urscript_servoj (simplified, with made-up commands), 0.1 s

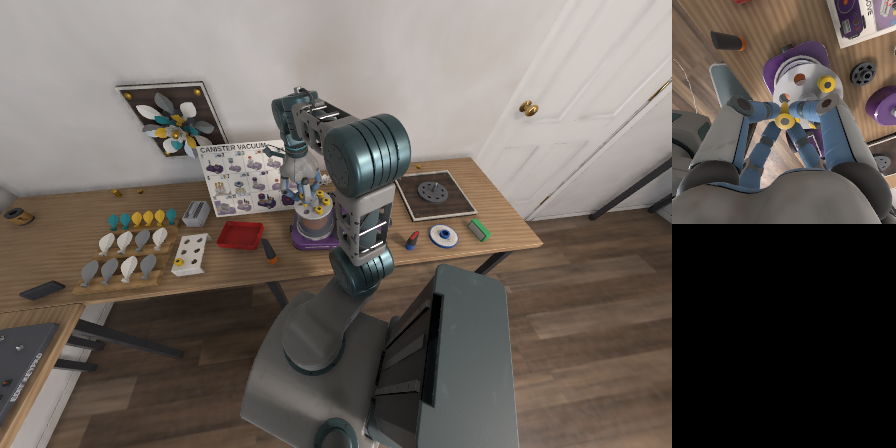R joints 110 -71 -1 110 -1 71 98, 248 -351 269, 1 0 -100, -72 -69 -1, 22, tips 0 -20 157, 22 0 157, 0 21 157, -19 0 158. Torso joints 573. Base. Head -69 52. Camera -34 93 778, 22 -57 -79, -93 -36 0
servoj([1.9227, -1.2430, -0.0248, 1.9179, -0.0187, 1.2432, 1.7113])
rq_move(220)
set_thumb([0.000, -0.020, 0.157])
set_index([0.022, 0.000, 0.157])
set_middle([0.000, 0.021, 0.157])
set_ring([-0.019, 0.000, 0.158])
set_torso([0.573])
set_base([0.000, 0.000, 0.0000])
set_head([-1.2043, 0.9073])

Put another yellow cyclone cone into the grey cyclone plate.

servoj([1.9223, -1.2449, -0.0223, 1.9248, -0.0085, 1.2356, 1.7035])
rq_move(244)
set_thumb([0.000, -0.014, 0.154])
set_index([0.013, 0.000, 0.153])
set_middle([0.000, 0.010, 0.152])
set_ring([-0.008, 0.000, 0.153])
set_base([0.000, 0.000, 0.0001])
